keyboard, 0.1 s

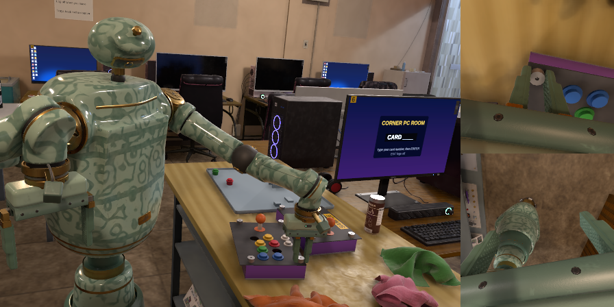R -272 352 594, 1 100 1, -74 1 -68, 110. L 236 558 978, 0 100 0, -100 0 -9, 19. Base. Camera 1463, 2 27 96, 100 -7 0

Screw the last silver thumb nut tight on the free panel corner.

L> x19
